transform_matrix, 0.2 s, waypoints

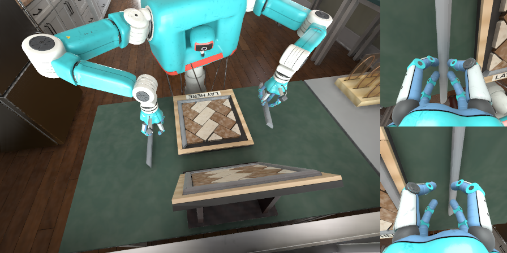R 335 -364 59, -2 -8 -100, -92 -39 5, 42, tips 0 -28 123, 27 0 123, 0 28 124, -27 0 123. L 445 121 70, -8 -12 -99, 22 -97 10, 25, tips 0 18 122, 20 0 123, 0 -20 123, -19 0 122. Base. Camera 780 -395 629, -54 23 -81, 46 89 -5
right matrix: 0.393 -0.919 -0.023 0.335 -0.917 -0.390 -0.078 -0.364 0.063 0.052 -0.997 0.059; gripper: 0.042; thumb: 0.000 -0.028 0.123; index: 0.027 0.000 0.123; middle: 0.000 0.028 0.124; ring: -0.027 0.000 0.123
left matrix: 0.971 0.224 -0.077 0.445 0.215 -0.970 -0.115 0.121 -0.100 0.096 -0.990 0.070; gripper: 0.025; thumb: 0.000 0.018 0.122; index: 0.020 0.000 0.123; middle: 0.000 -0.020 0.123; ring: -0.019 0.000 0.122
base: 0.000 0.000 0.000

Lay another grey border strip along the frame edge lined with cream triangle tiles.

right matrix: 0.395 -0.917 -0.052 0.334 -0.913 -0.387 -0.129 -0.395 0.098 0.098 -0.990 0.057; index: 0.028 0.000 0.123; ring: -0.028 0.000 0.123
left matrix: 0.944 0.324 -0.060 0.432 0.315 -0.940 -0.129 0.057 -0.098 0.103 -0.990 0.067; gripper: 0.010; thumb: 0.000 0.009 0.117; index: 0.005 0.000 0.115; middle: 0.000 -0.005 0.115; ring: -0.005 0.000 0.115
base: 0.000 0.000 -0.001
